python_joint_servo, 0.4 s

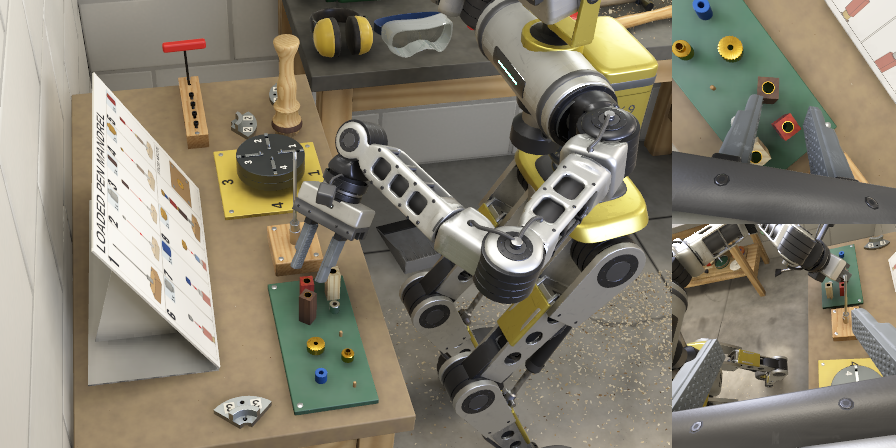R joints 103 44 -58 79 -40 93 -33, 419 -126 390, -14 83 -54, 99 9 -11, 110. L joints 82 40 -77 108 -127 104 96, 511 208 92, 45 31 -84, 58 -81 2, 37. Torso joints 344. Base. Camera 819 1247 1146, -24 -71 -66, -96 29 3
right.servo_j([1.795, 0.768, -1.008, 1.378, -0.702, 1.625, -0.571])
right.gripper.move(0.110)
left.servo_j([1.431, 0.698, -1.337, 1.890, -2.216, 1.820, 1.681])
left.gripper.move(0.037)
torso.move(0.344)
base.move(0.000, 0.000, 0.000)

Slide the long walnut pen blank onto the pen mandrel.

right.servo_j([1.791, 0.771, -1.008, 1.384, -0.702, 1.622, -0.572])
left.servo_j([1.462, 0.699, -1.349, 1.760, -2.147, 1.837, 1.715])
torso.move(0.347)
